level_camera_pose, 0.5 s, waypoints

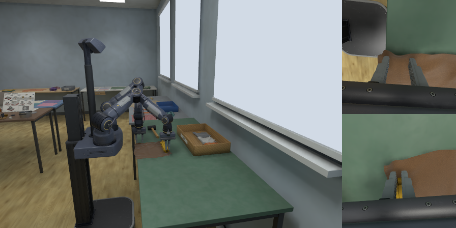R -26 631 1435, 0 100 1, -98 0 -19, 9. L -266 660 1638, 0 100 0, 98 0 20, 36. Base. Camera 688, 0 25 97, 100 0 0
R493658609500600501402500481009 L433665660500600500598500520036 B500500500

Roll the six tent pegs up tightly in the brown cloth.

R491656608500600501402500481010
